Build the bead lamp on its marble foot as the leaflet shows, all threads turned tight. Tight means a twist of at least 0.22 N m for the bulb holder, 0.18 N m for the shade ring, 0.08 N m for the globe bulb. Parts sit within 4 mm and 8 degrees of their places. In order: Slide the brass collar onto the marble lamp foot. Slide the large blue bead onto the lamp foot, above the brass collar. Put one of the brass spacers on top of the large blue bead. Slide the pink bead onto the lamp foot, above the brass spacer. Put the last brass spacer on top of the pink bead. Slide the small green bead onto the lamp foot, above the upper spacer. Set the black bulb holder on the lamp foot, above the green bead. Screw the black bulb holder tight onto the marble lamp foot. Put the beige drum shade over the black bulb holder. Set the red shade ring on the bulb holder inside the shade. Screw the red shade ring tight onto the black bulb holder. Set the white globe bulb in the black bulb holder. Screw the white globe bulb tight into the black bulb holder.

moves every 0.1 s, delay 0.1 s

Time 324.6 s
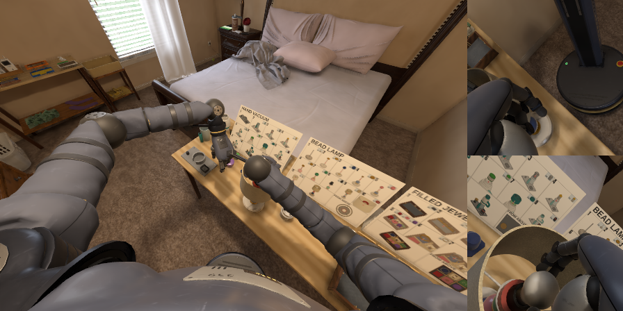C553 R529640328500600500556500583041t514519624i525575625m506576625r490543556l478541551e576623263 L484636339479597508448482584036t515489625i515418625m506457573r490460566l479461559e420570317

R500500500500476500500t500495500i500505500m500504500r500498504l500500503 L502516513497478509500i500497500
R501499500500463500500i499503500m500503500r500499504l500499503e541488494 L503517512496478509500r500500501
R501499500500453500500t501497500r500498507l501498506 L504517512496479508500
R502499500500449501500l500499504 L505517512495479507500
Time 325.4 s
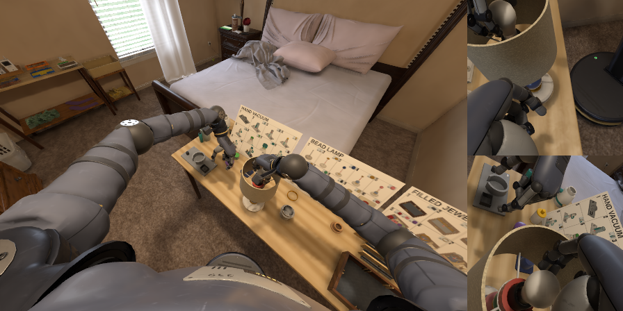C553 R529640328501600500452501587053t515513624i524580625m506581625r490541564l478540557e604610261 L486651348461588472412473538039t515491625i515416625m506457574r490460566l479461560e435578319

R501499501500449501500r500500502l501500501 L505521506493478502500
R501499501500449502500 L506521505493478501500
R500499501500449501500 L506521503493478499500
R499498501500449501500 L506522501493477498500
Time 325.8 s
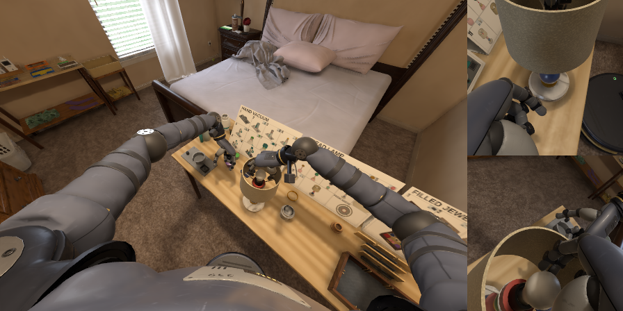C553 R529640328501600500404501529053t515513624i524580625m506581625r490541566l479540559e609599269 L489659350472582451404473510039t515491625i515416625m506457574r490460566l479461560e443585317

R499499500499448501500 L507523498493477497500e501514493
R499499500499448500500 L509524495494477495500e491515492
R499499500500450500500t500505500i500496500m500496500 L510524493496477494500e481518489
R499499500500458500500t500503500 L511525490497477494500e474521485
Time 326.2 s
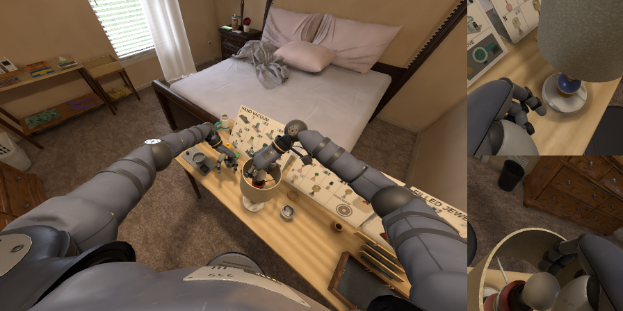C553 R529640328500600500411500454053t515513624i524580625m506581625r490541566l479540559e598594282 L493669349495577436405477479040t515491625i515416625m506457574r490460566l479461560e444592313

R499499500499469499500t500506500i500498500m500498500r500500499 L512524488498477493500
R500499500499483499500t500502500i500497500m500497500 L513525486499477492500
R500500499500494500500t500504500i500495500m500495500 L515525484500477492500
R501500499t500499500i500495500 L516525483501477492500
